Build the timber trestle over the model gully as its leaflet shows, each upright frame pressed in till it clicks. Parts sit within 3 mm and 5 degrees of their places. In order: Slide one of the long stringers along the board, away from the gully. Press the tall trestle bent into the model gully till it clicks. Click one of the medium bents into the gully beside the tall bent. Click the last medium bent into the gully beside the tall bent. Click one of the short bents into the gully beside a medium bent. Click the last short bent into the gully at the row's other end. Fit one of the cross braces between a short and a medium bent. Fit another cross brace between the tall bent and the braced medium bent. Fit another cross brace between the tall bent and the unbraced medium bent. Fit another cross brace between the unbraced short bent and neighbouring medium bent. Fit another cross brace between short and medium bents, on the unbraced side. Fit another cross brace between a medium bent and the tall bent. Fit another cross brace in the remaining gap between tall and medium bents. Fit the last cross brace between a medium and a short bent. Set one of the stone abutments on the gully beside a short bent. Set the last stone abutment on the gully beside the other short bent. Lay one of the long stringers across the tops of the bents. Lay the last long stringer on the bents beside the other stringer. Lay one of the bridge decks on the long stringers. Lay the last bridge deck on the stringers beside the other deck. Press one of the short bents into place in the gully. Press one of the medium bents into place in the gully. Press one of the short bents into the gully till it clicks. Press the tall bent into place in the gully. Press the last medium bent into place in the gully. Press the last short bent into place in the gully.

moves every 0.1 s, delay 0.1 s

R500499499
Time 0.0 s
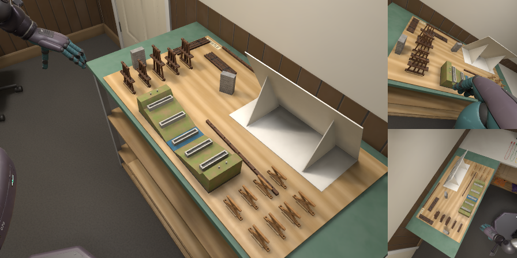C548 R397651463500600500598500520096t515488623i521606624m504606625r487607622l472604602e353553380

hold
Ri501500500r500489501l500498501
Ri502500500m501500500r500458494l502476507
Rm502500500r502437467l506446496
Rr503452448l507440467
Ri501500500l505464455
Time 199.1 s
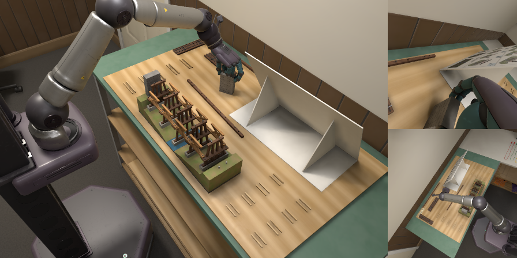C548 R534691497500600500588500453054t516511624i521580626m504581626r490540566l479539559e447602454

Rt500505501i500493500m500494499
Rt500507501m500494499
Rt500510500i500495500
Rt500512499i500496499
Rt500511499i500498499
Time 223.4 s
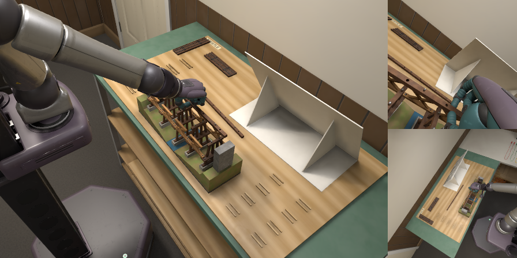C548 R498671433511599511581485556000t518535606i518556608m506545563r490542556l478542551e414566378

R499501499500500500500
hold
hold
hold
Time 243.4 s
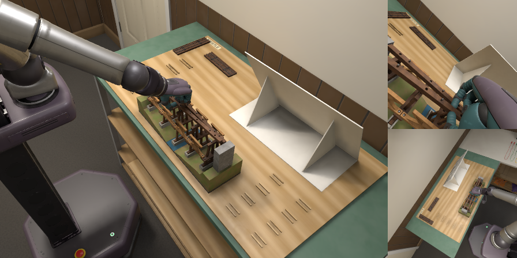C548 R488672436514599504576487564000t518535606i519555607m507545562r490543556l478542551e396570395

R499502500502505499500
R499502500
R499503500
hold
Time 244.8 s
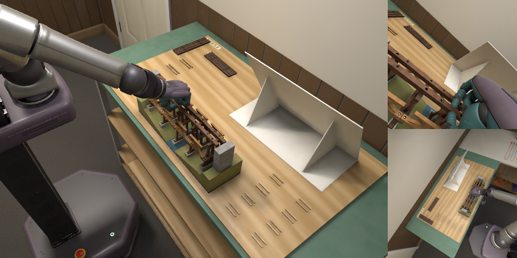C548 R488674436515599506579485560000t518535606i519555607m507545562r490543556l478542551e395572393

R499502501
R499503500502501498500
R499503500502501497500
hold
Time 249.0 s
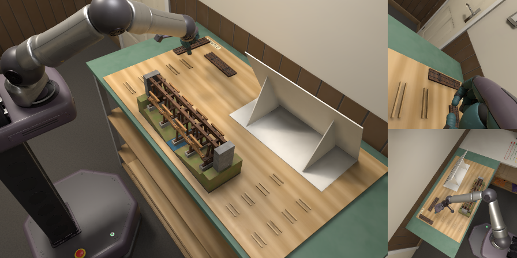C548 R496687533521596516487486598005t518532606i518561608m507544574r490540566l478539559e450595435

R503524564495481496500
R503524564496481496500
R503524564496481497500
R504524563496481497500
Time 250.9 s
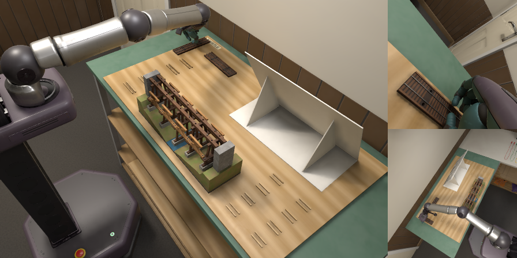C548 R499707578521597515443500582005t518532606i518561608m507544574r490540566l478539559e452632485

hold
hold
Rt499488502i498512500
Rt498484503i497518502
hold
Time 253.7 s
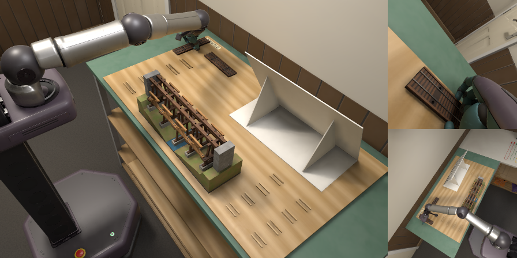C548 R499713578522597515443500582024t516519606i516574607m507544571r490540563l479539557e452635485

R499490499m500500497r500500497l500500498
R500485499m500500497r500500497l500500498
R500481499
R499480499m500500497r500501497l500501498
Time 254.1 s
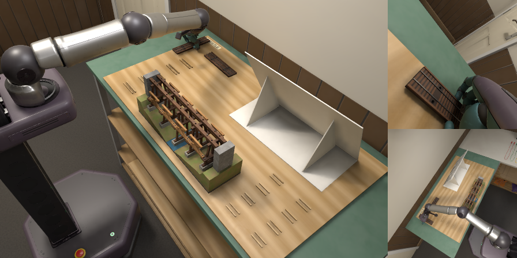C548 R499711578522597514443500582024t517520606i516574607m507544568r490540560l479539554e452634485

R499481499
R499484498m500500497l500501498
Rm500501498r499501499l500501499
hold
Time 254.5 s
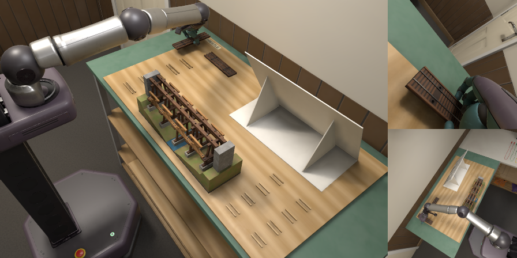C548 R499705578522597514443500582024t517520606i516574607m507544564r490541557l479540552e452630484

hold
Rr500501499l500501499
hold
R499497498
R500492489500503500500
R501486478500506500500
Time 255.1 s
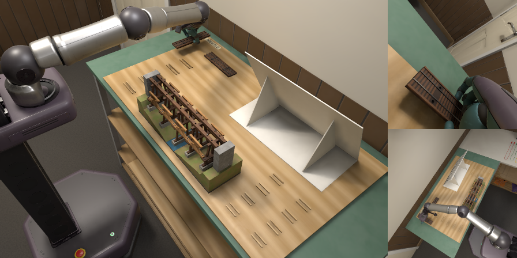C548 R499704578522597514443500582025t517520606i516574607m507545563r490542556l478542551e452629484

R502479461500510500500
R501475448500514501500
R501472439500516501500
R501471435500517501500
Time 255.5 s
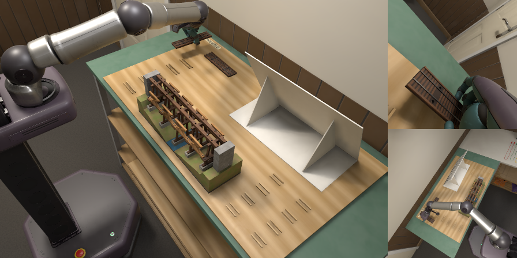C548 R500699568523597512451500587025t517520606i516574607m507545563r490542556l478542551e455617473

R502470434500517500500
R502470434500518500500
R502471435500518500500
R502471435500518501500
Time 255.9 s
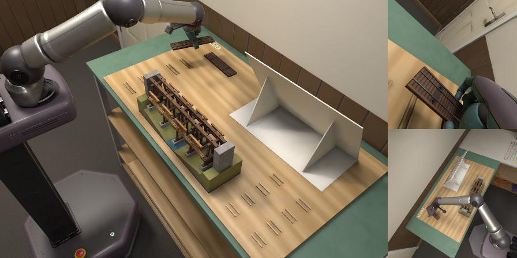C548 R500689547525597508469500595025t517520606i516574607m507545563r490542556l478542551e452599454

R502472434500518501500
R502473434500518500500
R502475433500518500500
R502477433500518500500
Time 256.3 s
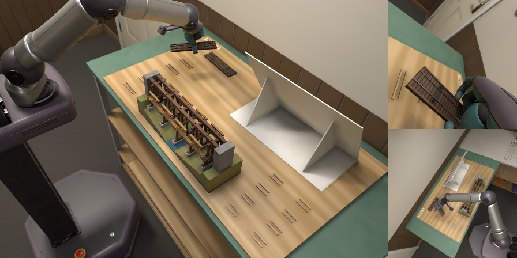C548 R501680526526597503489499599025t517520606i516574607m507545563r490542556l478542551e444586439

R503478432499518501500
R503480432499518501500
R502482432499518501500
R502484431500519500500
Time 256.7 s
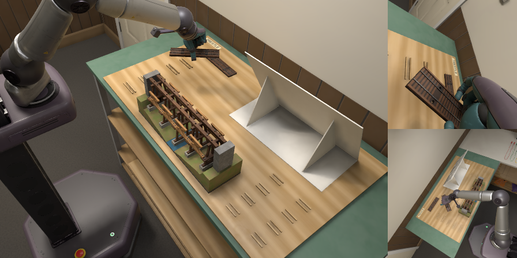C548 R502673504525597498510500600025t517520606i516574607m507545563r490542556l478542551e433576428

R503486431500519500500
R503487431500519500500
R503490430499519501500
R502492430499519501500
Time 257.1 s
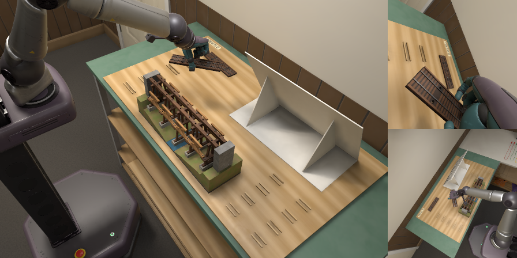C548 R503669481524597493531499595025t517520606i516574607m507545563r490542556l478542551e422570420

R503494429499519500500
R502495430500519500500
R503496429500520500500
R502497429500520500500
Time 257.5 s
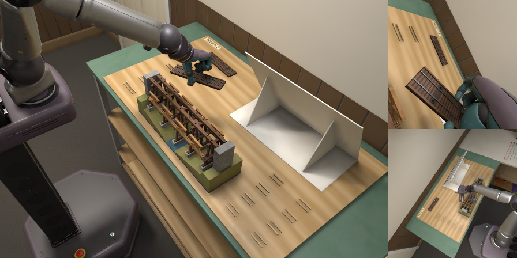C548 R504666458522597487550500586025t517520606i516574607m507545563r490542556l478542551e413566415

R503498429500520500500
R503498429499519500500
R503499431499520500500
R502501435499519500500
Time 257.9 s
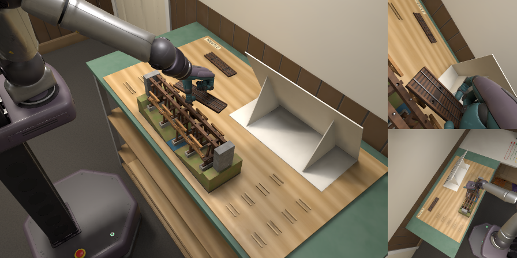C548 R505666435518597483568500573025t517520606i516574607m507545563r490542556l478542551e407565411

R502507448500515500500
R501511463500510500500
R500511479
hold
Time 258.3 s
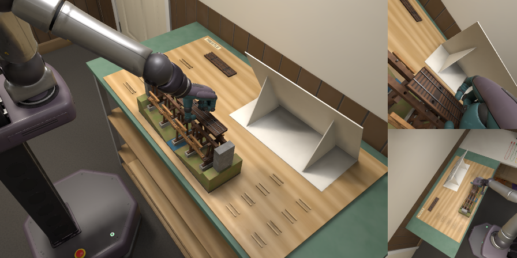C548 R506668416515597480580500560025t517520606i516574607m507545563r490542556l478542551e406566409

hold
hold
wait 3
R499499501
R499499502
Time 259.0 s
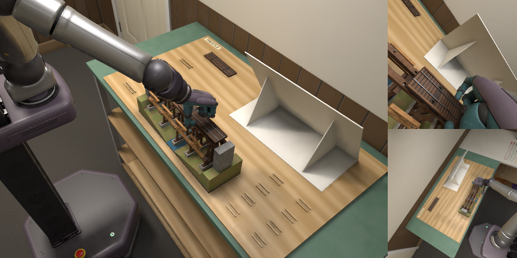C548 R506669414514597480581500558025t517520606i516574607m507545563r490542556l478542551e406567408

hold
hold
hold
R500502500
R501504500
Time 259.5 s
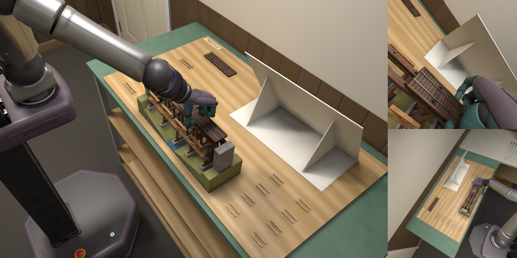C548 R506669414514597480581500558025t517520606i516574607m507545563r490542556l478542551e407567408

R501505500t499507498r500501500
R500505500
R499505500
R498505500
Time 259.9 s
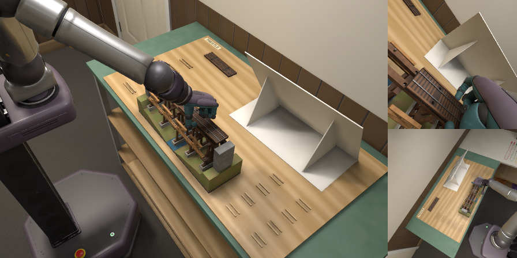C548 R506671414514597480581500558025t516520606i516574607m507545563r490543556l478542551e408567407

R499505500
R499505500
hold
hold
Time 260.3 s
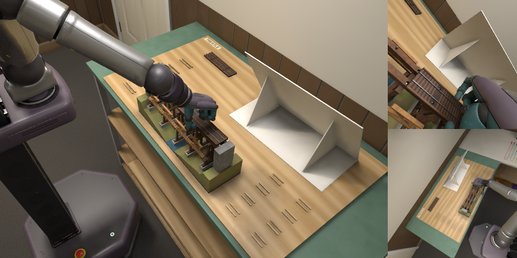C548 R506673414514597480581500558025t515520606i516574607m507545563r490543556l478542551e408568406

hold
R499493501500500502500
R499487501500501504500
R499487501500501504500
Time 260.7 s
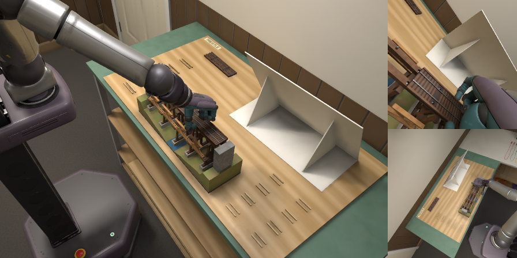C548 R506673414514597480581501558025t515520606i516574607m507545563r490543556l478542551e409568406

hold
hold
R499498500
hold
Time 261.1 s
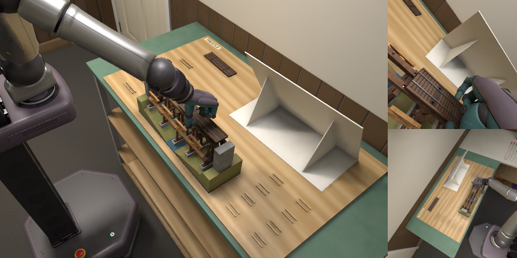C548 R506670414510597480582503557025t515520606i516574607m507545563r490543556l478542551e408567410

hold
R498501500501500498500
R498502500502501497500
R498504500
R499504500
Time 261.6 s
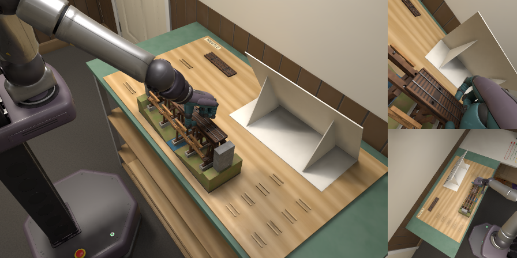C548 R506670414512597481582501557025t515520606i516574607m507545563r490543556l478542551e408567409

R499505501t501508499
R499505500
R499505500
R499505500
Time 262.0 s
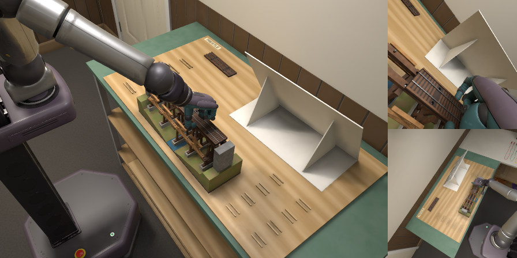C548 R506672414512597481582500557025t516520607i516574607m507545563r490543556l478542551e408568407

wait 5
Rt501504499i501496499
Rt501500500i500499500
Rt498498501i500502500
Rt499496502i499504500
Rt499496502i499504501
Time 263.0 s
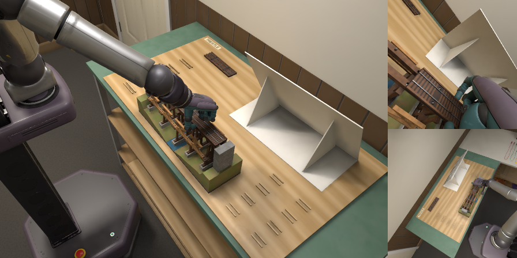C548 R506673414512597481582500557026t516519607i516575607m507545563r490543556l478542551e409568406

Ri499503502m500500501
Rm500499505r500500503l500499501
Rt501499500m500500506r500499504l501498505
Rm500500506r500498507l500498504
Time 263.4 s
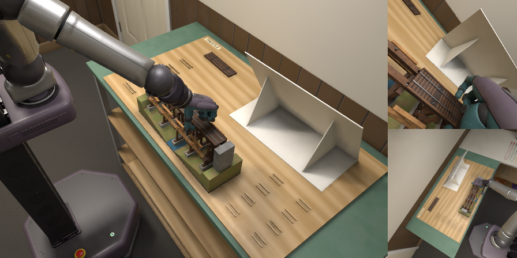C548 R506673414512597481582500557032t515515609i515580609m507544565r490543557l478542551e409568406

Rm500500505r500499504l501499506
R499494502m500499505r500500503
R500484504r500500502l501499504
R501477514501500500500l500500502
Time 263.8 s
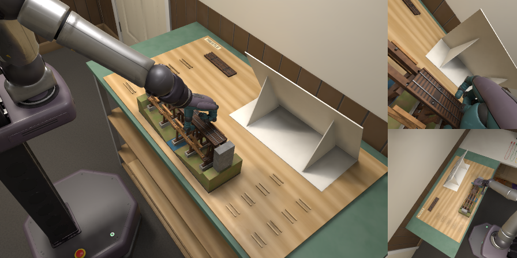C548 R506673414512597481582500557032t516514609i515580609m507544573r490541563l479540558e409568407

R504476528r500499501l500500501
R507482544502501501500r500499501
R509493556502501502500r500499501
R511502562503501502500
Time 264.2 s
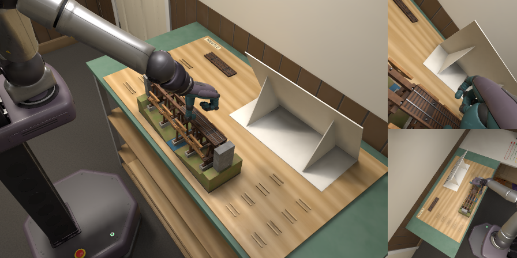C548 R507666422512598482582500557032t516514609i515580609m507543574r490541565l479539560e408565413

R511508565503500502500r500500501
R511511566503500501500
R511513566503500501500
R511514566503500501500
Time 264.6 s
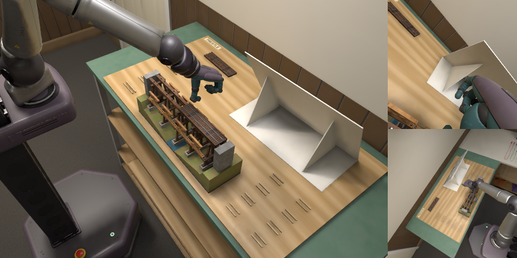C548 R511668442509599486583500556032t516514609i515580609m507543574r490540566l479539560e415565423

R510516566503501502500
R510517566503501502500
R510518565
R510519565503500501500
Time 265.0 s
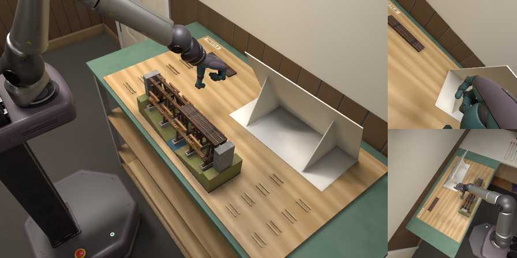C548 R515673464507599489583500556032t516514609i515580609m507543574r490540566l479539560e423567435

R510520564503500501500
R510521563503500501500
R510522563503500501500
R510523563503500501500
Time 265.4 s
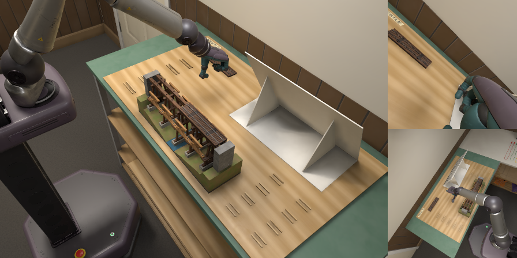C548 R519680485505600492583500555032t516514609i515580609m507543574r490540566l479539560e431572448

R510525563503500501500
R510526562502501502500
R510526562502501502500
R510526562503500501500
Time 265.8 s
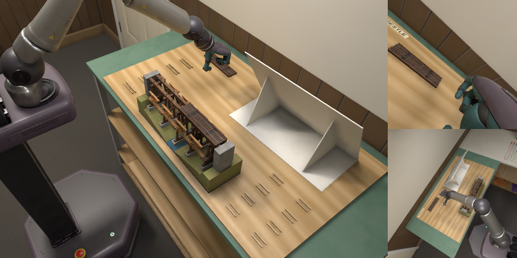C548 R523688506503600495583500555032t516514609i515580609m507543574r490540566l479539560e437581463

R510527562503500501500
R510527560503500501500
R510527559503501501500
R508526552
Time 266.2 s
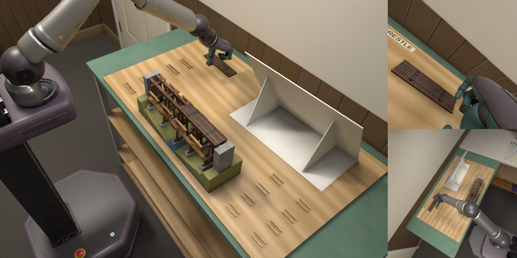C548 R526696524501600497584500555032t516514609i515580609m507543574r490540566l479539560e441593477

R506524539502500500500
R503519525
R501511512501500500500
R500505504
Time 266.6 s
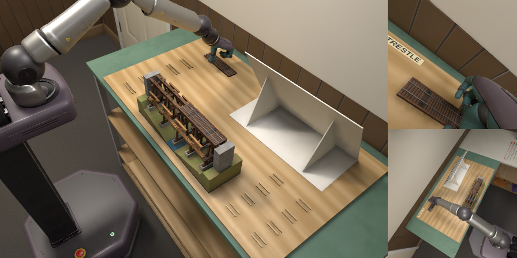C548 R529705541500600500584500555032t516514609i515580609m507543574r490540566l479539560e443605487

hold
hold
hold
hold
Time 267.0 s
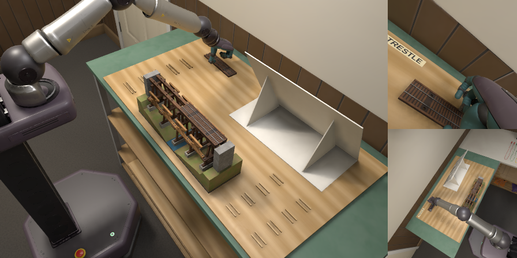C548 R529707542500600500584500554032t516514609i515580609m507543574r490540566l479539560e443606488

hold
R500499498
hold
R500499498
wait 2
R499506499
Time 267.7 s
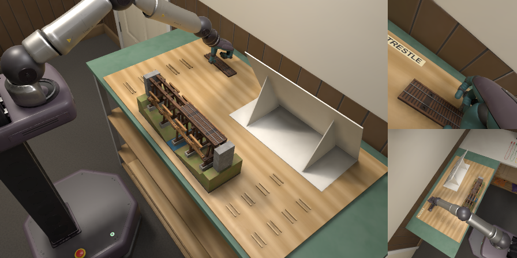C548 R530707542500600500584500554032t516514609i515580609m507543574r490540566l479539560e444606487

R499513499
R499518499
R500518499
R500512499
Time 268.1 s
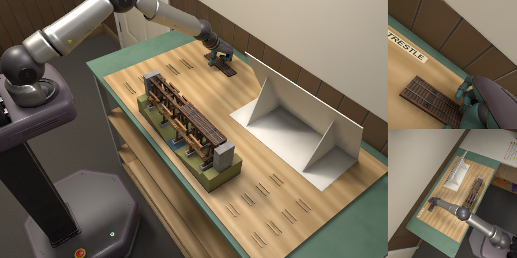C548 R529711542500600500584500554032t516514609i515580609m507543574r490540566l479539560e444608488

hold
R499502499
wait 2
Rt501505498i501495498
hold
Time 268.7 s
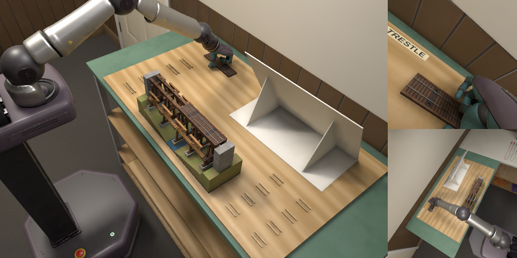C548 R530713542500600500584500554032t516514608i515579609m507543574r490540566l479539560e445610488

hold
Rt500503499i500495500
Rt500502500i500498500
Rt500505499i500496499m500500498r500500498l500500498
Rt500508499i501493498m500500497r500500497
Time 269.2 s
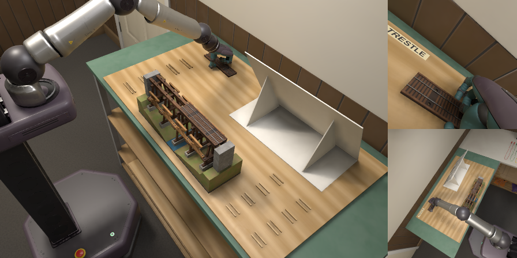C548 R530713542500600500584500554025t516519606i516574607m507543574r490540566l479539560e445610488

Rm500500497r500500497l501500497
R499498499t501508498i501492498m500500497r500500497
R499494499m500500497r500500497l501501498
R500488499m500500497r500500497l500500498
